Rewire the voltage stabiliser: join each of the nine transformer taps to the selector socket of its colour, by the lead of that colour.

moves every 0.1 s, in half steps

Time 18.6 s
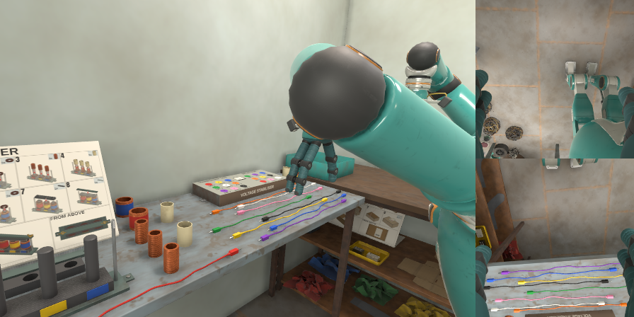C512 R624523441500600500425500434126t500425646i512574647m488574647e677480491 L546541393501600500575500566126t500575645i512426647m488426647e526497322

hold
R502494499e491504505 L500494500
R501480497501500502500e481506510 L502478499501500502500e495494503
R501462497e476498510 L502460499e493484504
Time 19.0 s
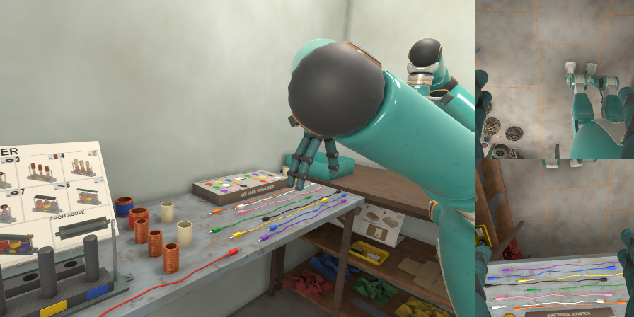C512 R624520441499600500425500434126t500425646i512574647m488574647e675480492 L547537393500600500576500565126t500575645i512426647m488426647e526496322

R501448497501500502500e478486505 L501448497501500502500e496474502
R503442496503500501500e483476498 L501440497e499466503
R504450498e490474494 L501448497501500502500e501468502
R502460499e499474494 L502460499e504468498
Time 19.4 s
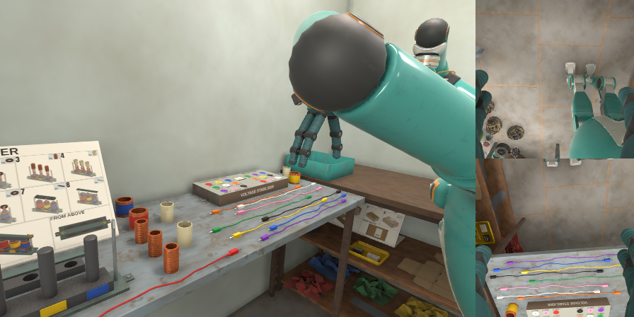C512 R625508440499600502425500434126t500425646i512574647m488574647e672476492 L547525392499600502576500565126t500575645i512426647m488426647e526489323

R500466500e503476494 L502466499e504470498
R500464500e506474490 L500462500e504470500
R500464500e507476487 L498464501e505474502
R499474503e507486487 L498474501499500498500e503484505
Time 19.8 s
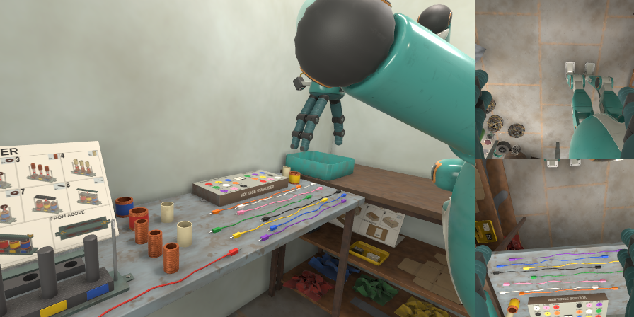C512 R625500440499600502425500434126t500425646i512574647m488574647e673470490 L547518392499600502576500565126t500575645i512426647m488426647e527483323

R496484505497500499500e510492485 L497486504498500496500e507490505
R493500508496500497500e503508494 L496502505496500497500e501506511
Re494516501 L497510504e497514511
hold
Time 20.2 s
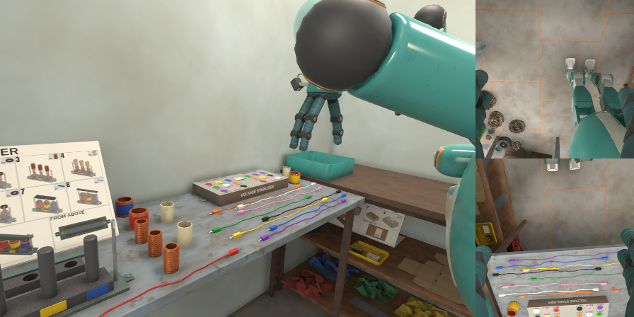C512 R624500442500600499425500434126t500425646i512574647m488574647e674472489 L546518393501600499576500565126t500575645i512426647m488426647e527484325

hold
hold
hold
L500498500 B501502500
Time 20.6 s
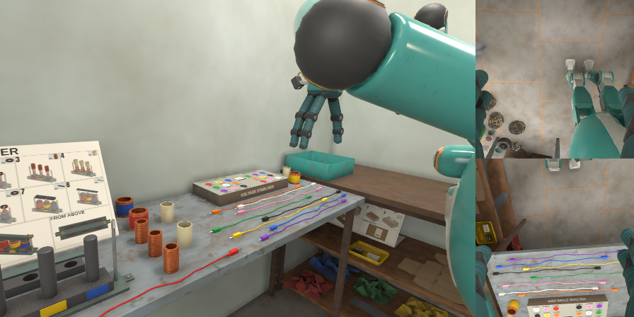C512 R624499441500600500425500434126t500425646i512574647m488574647e673472489 L546517393500600500576500565126t500575645i512426647m488426647e527484325

B503505500
B505509501
B507512501
B510515501
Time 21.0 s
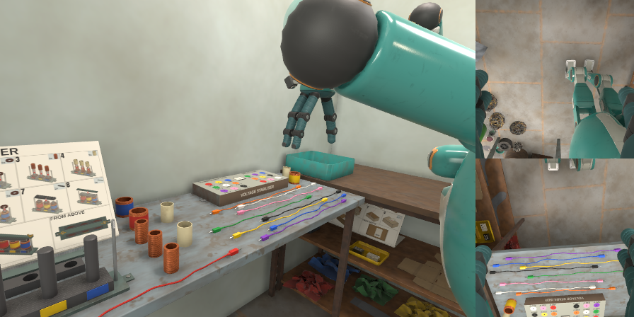C512 R619499440500600500425500433126t500425646i512574647m488574647e669471488 L542517392500600500576500566126t500575645i512426647m488426647e523484324

B512519501
B513522501
B515525501
B516528501
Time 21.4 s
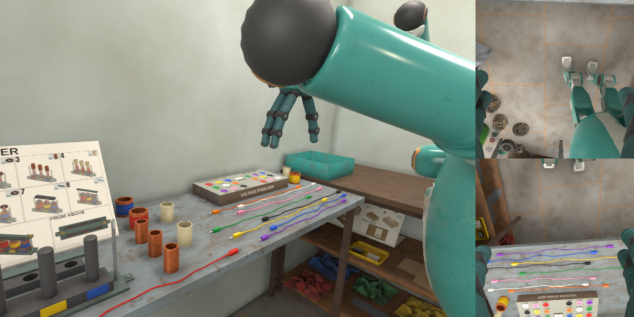C512 R607499438500600500426500433126t500425646i512574647m488574647e658471486 L530517389500600500575500566126t500575645i512426647m488426647e513484322

B518530502
B519532502
B521534502
B522536502
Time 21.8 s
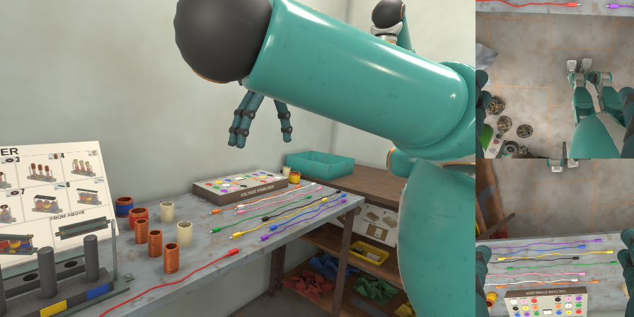C512 R593499435500600500426500433126t500425646i512574647m488574647e642471483 L516517386500600500575500566126t500575645i512426647m488426647e497484318

B522537502
B522538502
B523539502
B524540502
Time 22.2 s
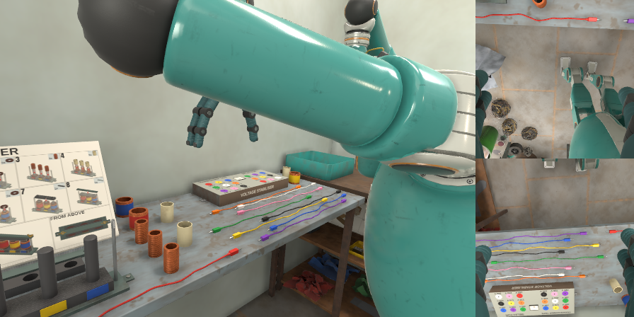C512 R571499431500600500426500432126t500425646i512574647m488574647e623471479 L495517381500600500575500567126t500575645i512426647m488426647e479484313

B524539502
B524539502
B523538502
B522537502
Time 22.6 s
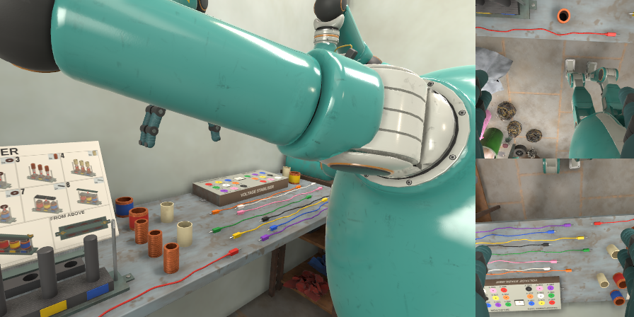C512 R551499427500600500427500432126t500425646i512574647m488574647e602471476 L475517377500600500574500567126t500575645i512426647m488426647e460484309

B521536502
B521535502
B520533502
B519531502
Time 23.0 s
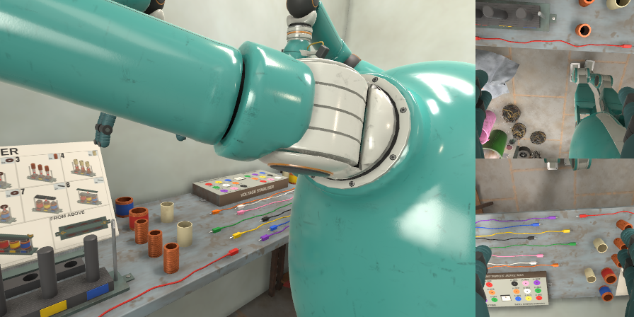C512 R534499423500600500427500431126t500425646i512574647m488574647e585471472 L458517372500600500574500568126t500575645i512426647m488426647e443484304

B517528501
B515525501
B513523501
B511520501
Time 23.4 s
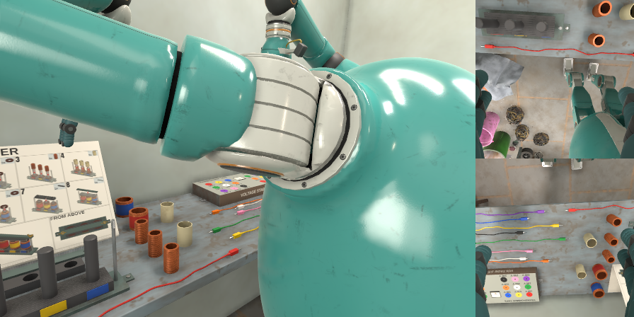C512 R523499421500600500427500431126t500425646i512574647m488574647e571471469 L447517370500600500573500568126t500575645i512426647m488426647e430484301

B510516501
B508513501
B506509501
B503506500
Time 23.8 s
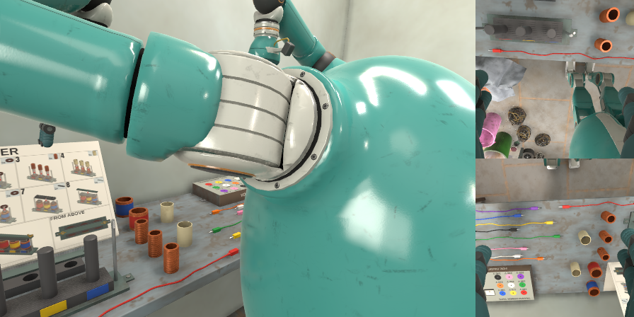C512 R516499419500600500428500431126t500425646i512574647m488574647e564471468 L440517368501600500573500568126t500575645i512426647m488426647e424484299

hold
hold
hold
hold
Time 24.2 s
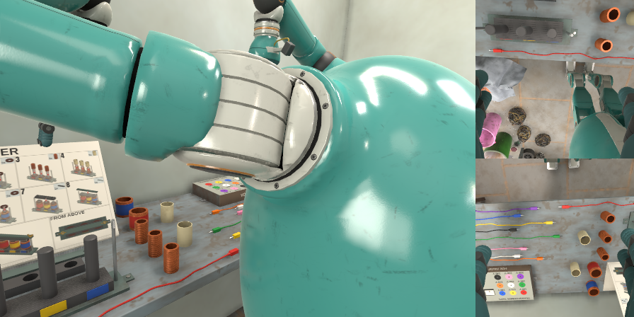C512 R516499419500600500428500431126t500425646i512574647m488574647e564471468 L440517368500600500573500568126t500575645i512426647m488426647e423484299

hold
hold
L500500500
hold
hold
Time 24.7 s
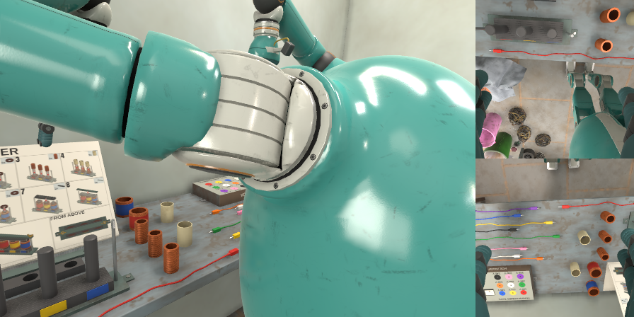C512 R516499419500600500428500431126t500425646i512574647m488574647e564471468 L440517368500600500573500568126t500575645i512426647m488426647e423484299

R491506496502506499500t500508500i500492500m500492500 L494500492499506503500t500492500i500509500m500509500
R483514489505514497500t500512500i500488500m500488500e486482487 L487502480498512505500t500488500i500512500m500512500e507490478
R476526485508524494500t500511500i500489500m500489500e485470481 L479508468496518509500t500489500i500511500m500511500e514484466
R475538484511530494500t500509499i500490499m500490499e484468479 L476512463494522510500t500491499i500511499m500511499
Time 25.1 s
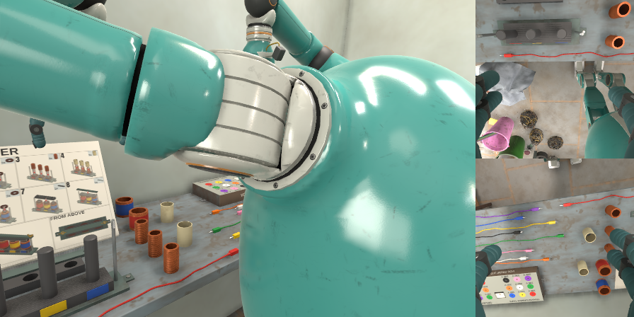C512 R512503417503600504419505441108t500437646i512562647m488562647e561468465 L436518363495600498580505560109t500564646i512438647m488438647e424482295

R477546487511532494500t500507500i500489500m500489500e480472479 L475518461494524510500t500493500i500511500m500511500
R481550490511532494500t500506500i500489500m500489500e475486484 L473526462492526511500t500494500i500511500m500511500
R484550491512534496500t500506500i500488500m500488500 L474528464492526511500t500494500i500512500m500512500
R484550491514532497500t500507500i500489500m500489500 L478528467492526511500t500493500i500512500m500512500
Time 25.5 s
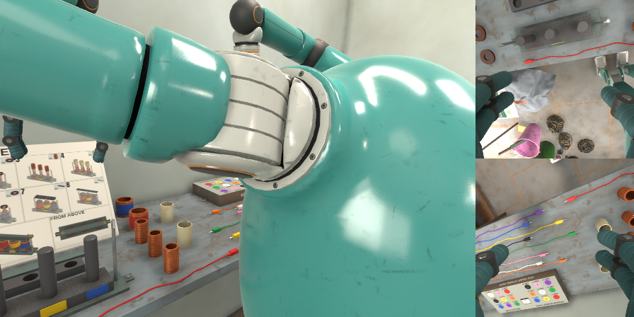C512 R508514415509599512408513464087t500445646i512549647m488549647e556464461 L431524355487599495589514543087t500556646i512452647m488452647e427482287

R486554491514532497500t500507500i500489500m500489500 L479534468490524512500t500492500i500512500m500512500
R486554491512532498500t500508500i500488500m500488500 L480536470490524512500t500492500i500512500m500512500
R487554493512532498500t500508500i500488500m500488500 L481540472490524510500t500491500i500512500m500512500
R490552494515532499500t500509500i500488500m500488500 L481540474491524509500t500491500i500512500m500512500
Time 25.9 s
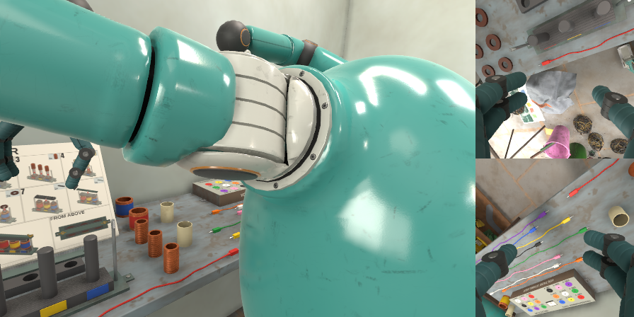C512 R506526413515597519402518488064t500454646i512535647m488535647e548466458 L426532349478597491594524525064t500546646i512466647m488466647e430483281

R490552494515530499500t500509500i500488500m500488500 L482540475490524510500t500491500i500512500m500512500
R489552492516530501500t500509500i500488500m500488500 L482540475490526510500t500490500i500512500m500512500
R490552494516530501500t500512500i500487500m500487500e463506477 L484542479489524508500t500488500i500512500m500512500
R492554493516532501500t500512500i500494500m500494500 L486544478487524509500t500488500i500505500m500505500
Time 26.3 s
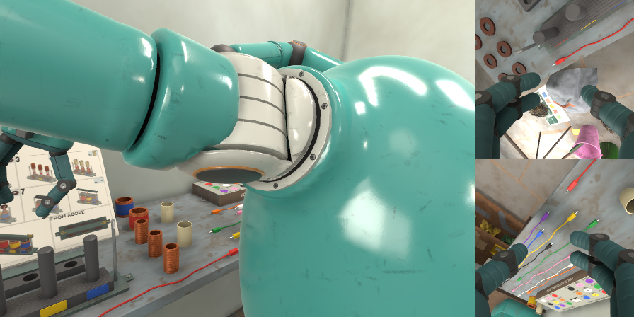C512 R504537412521594527403518513039t500465646i512521647m488521647e539468453 L422541343469594488595532505038t500534646i512479647m488479647e432483276

R490554494517530502500t500512500i500494500m500494500 L487546480487524509500t500488500i500506500m500506500
R491552496517530502500t500513500i500496500m500496500 L487546480487524509500t500487500
R493552495517530502500t500504499i500496499m500496499 L488546481487522509500t500496499i500504499m500504499
R493554495518530504500t500515494i500487495m500487495 L488546481487522509500t500485494i500513495m500513495
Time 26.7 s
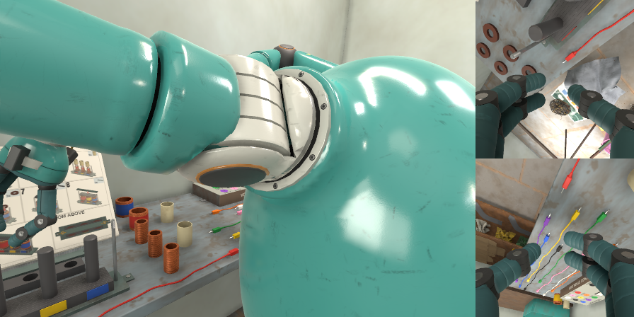C512 R502549411527590533408513538022t500477646i512517647m488517647e531472448 L420551339460590485591538485022t500522645i512484646m488484646e432485275

R493556495518528504500t500504499i500498499m500498499 L489548483486524507500t500497499i500502499m500502499
R493554495518528504500t500514496i500491497m500491497 L490548485484522508500t500486495i500509497m500509497
R494554494521528505500t500497502i500506502m500506502 L491550487484522508500t500503503i500494503m500494503
R494554497522528507500t500503500i500499500m500499500 L491550487483522507500t500498500i500501500m500501500
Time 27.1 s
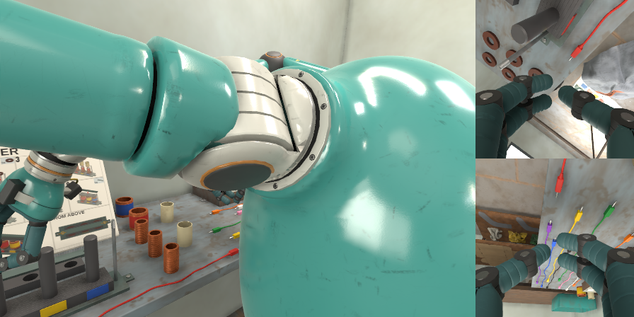C512 R501561410532586541418503558009t500486643i512512645m488512645e523478442 L417562336452586482585540466008t500514643i512488645m488488645e430490276

R494552497520528508500t500495503i500506502m500506502e469524467 L492548489483522507500t500505503i500494502m500494502
R495554496519528506500e470528464 L494550489483520507500i500496501m500496501
R495554496522526507500 L494552489481520508500
R496554497522526507500 L493552490481520508500e486534521
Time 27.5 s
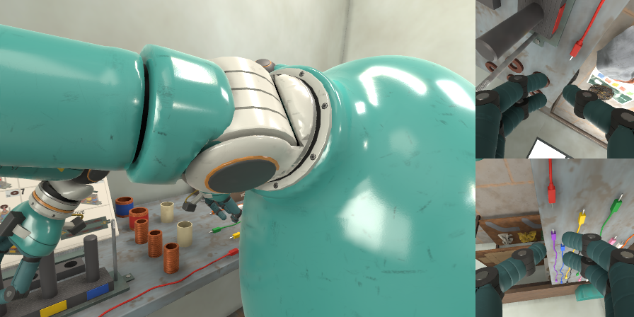C512 R500572410537580547432489572016t500483645i512516646m488516646e516484434 L415573333445581479576538448016t500517645i512484646m488484646e428497278

R496556497523526508500 L496552493481520508500
R496554497523524508500 L497548495481520508500
R496546497520520508500 L498546496482518505500
R499538498515518508500 L499538498487514505500
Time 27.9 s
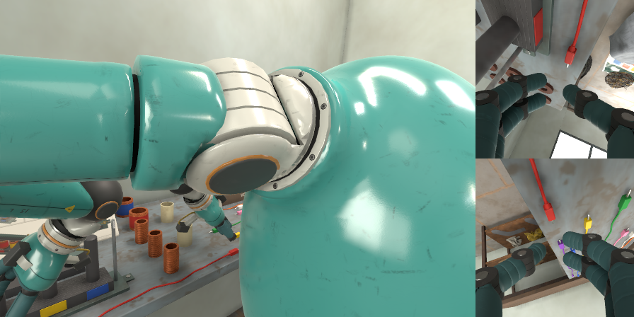C512 R499583409541575552446474580016t500483646i512516646m488516646e511493427 L415583332438575477566534433016t500517645i512484646m488484646e425505283

R500530500512514505500 L500528500488510504500
R500520500509508504500 L500518500492506502500
R500510500 L500510500
hold
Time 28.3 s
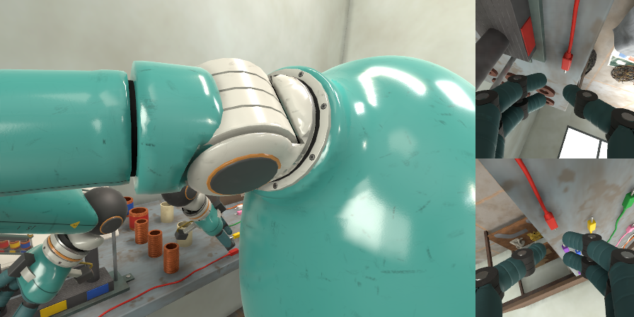C512 R499586409542573554451468581016t500483646i512516646m488516646e510497424 L414586332436573476563532429016t500517645i512484646m488484646e424510285

L500500500500502500500
R500500500 L500500500
L502500499500500500500
R500502500 L499502498
R505508504500502500500 L494510497500498500500
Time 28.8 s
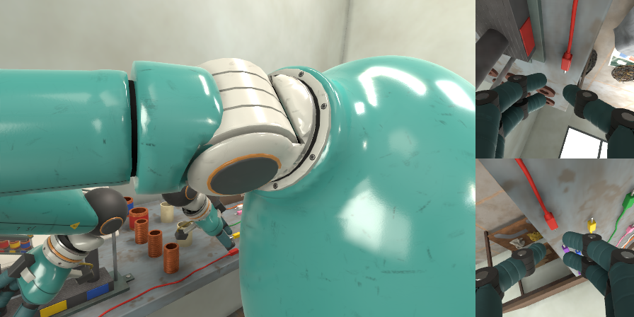C512 R499586409542573554451468581016t500483646i512516646m488516646e510497425 L415586332436573476563532429016t500517645i512484646m488484646e424510285

R508514511 L488518490500496500500
R509526518 L485532488500492500500
R510536519500502500500 L482540487500490500500
R510536515 L485542490500492500500
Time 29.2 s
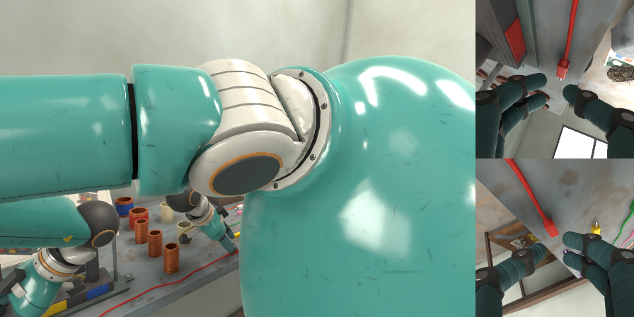C512 R501592413543573553453468582016t500483646i512516646m488516646e510501427 L411593330437573473566531432016t500517645i512484646m488484646e425512285

R505530509 L490536494500494500500
R502524504 L496528497
R501516502t500504500i500497500m500497500 L498518496t500497500i500504500m500504500
R500508500t500505500i500496500m500496500 L500512500t500497501i500505500m500505500
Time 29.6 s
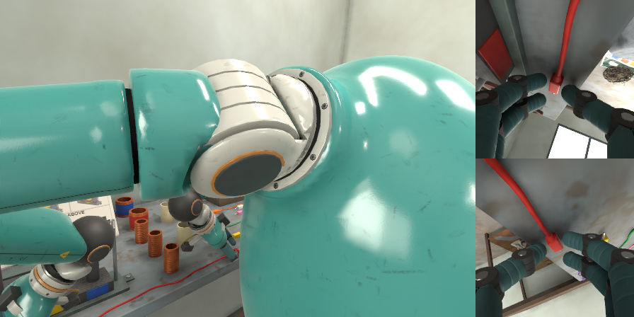C512 R502597414543573553453468582015t500484645i512516646m488516646e511504427 L410598328438573471568531434014t500515644i512484647m488484647e425516286

R500508500 Lt500498501
Rt500504500i500496500m500496500 Lt500499502i500505500m500505500
R496502502t500503500i500501500m500496500 Lt500504502i500500499m500505500
Rt500498501m500496500 L496506502t500504501m500505500
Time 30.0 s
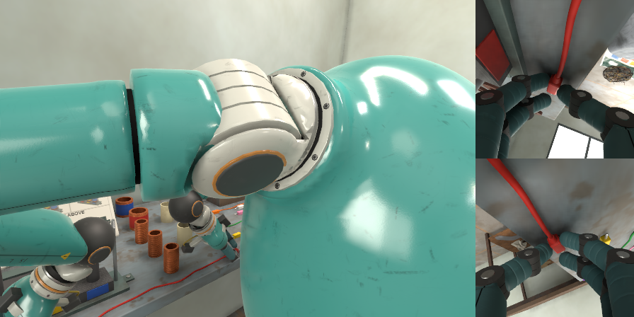C512 R502597414543573553453469582005t500489645i512513647m488511646e511505427 L411598328438573470568531434006t500511644i512487647m488490647e425516286

R497500504500500500500m500496501 Lm500505500
Rm500496501 Lt500496499i500506498m500504498
Rm500495500 Lt500482492i500517494m500514493
Rt500513494i500490496m500490495 Lt500471483i500526488m500523486
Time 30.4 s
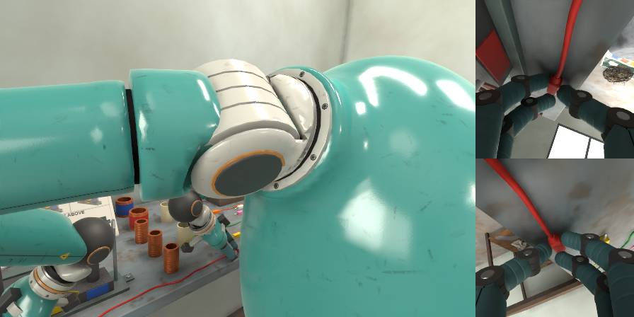C512 R502597414544573553453469582005t500489645i512514647m488507647e511505427 L410598328438573470568531434003t500511644i512487646m488494646e424516286

Rt500526486i500479491m500481489 Lt500469479i500528485m500524485
R500498500t500530481i500475488m500479487 L498502501t500471480i500529484m500519488
R500482500t500521488i500478490m500487492e500480500 L498486501i500530484m500516490
R497460499t500514493i500481492m500493496e502464504 L498464501t500473482
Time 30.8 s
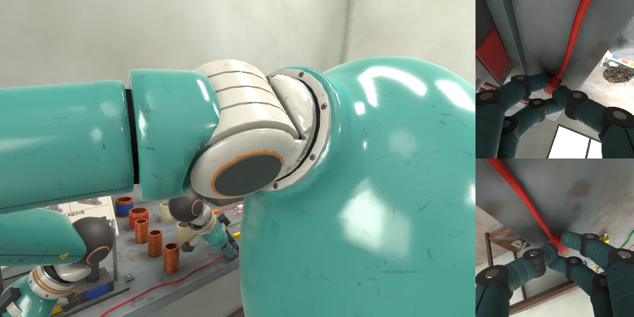C512 R502596414543573553453469582000t500495643i512514646m488499643e511503427 L410598328438573471568531434000t500506642i512487646m488503641e425515286

R497432499t500510495i500483493m500496498e507444510 L500432500t500475484i500529485m500513492
R502412499e512432514 L504410498t500480488i500525488m500509494
R503402501e516428514 L502402499t500485492i500520491m500505497
R502408499e517434511 L502410499t500489495i500517493m500503499
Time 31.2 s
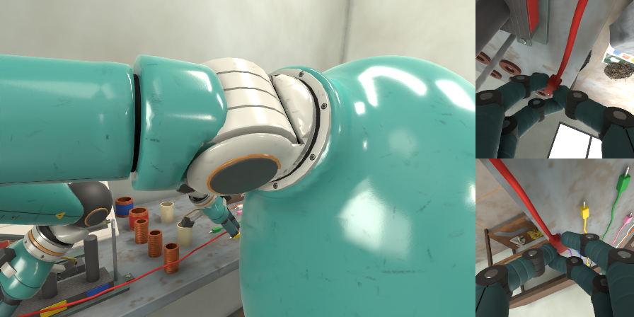C512 R502578414543573553453468582000t500494643i512514646m488500643e513490430 L410580328438573471568531434000t500507642i512487646m488502642e426504281

R500428500 L502430499m500503499
R502456499t500513493i500482492m500493496 L502454499t500490496i500516494m500503499
R500478500t500511495i500483493m500495497 L500476500500498500500t500489495
L498492501
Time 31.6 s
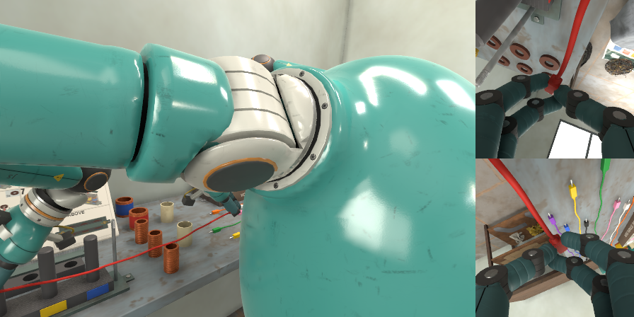C512 R502567414543573553453469582000t500494643i512514646m488499643e515482431 L411569328438573471568531434000t500508644i512487647m488501643e428497279

R500500500
hold
R500500500
hold
B500498500
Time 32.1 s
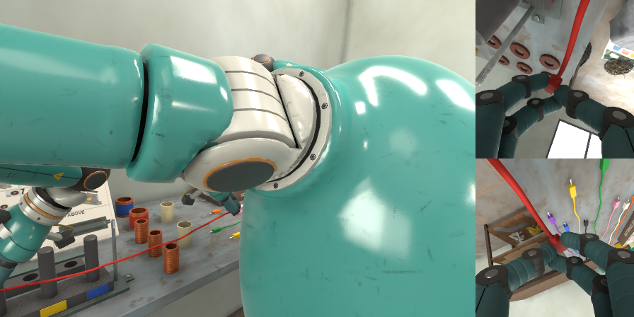C512 R502567414543573553453469582000t500493644i512514646m488499643e515482431 L410569328438573471568531434000t500508644i512487647m488501643e428497279

B500496500
B500493500
B500490500
B500486500
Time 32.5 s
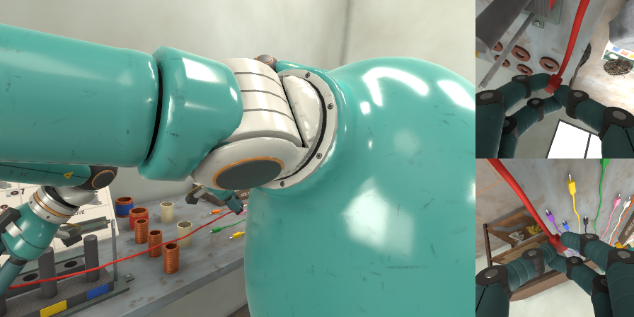C512 R504567416543573553453469582000t500493644i512514646m488499643e517482433 L413569331438573471568531434000t500508644i512487647m488501643e430497281

Lt500488494i500517493m500504498 B500483500
B500481500
B500479500
B500476500
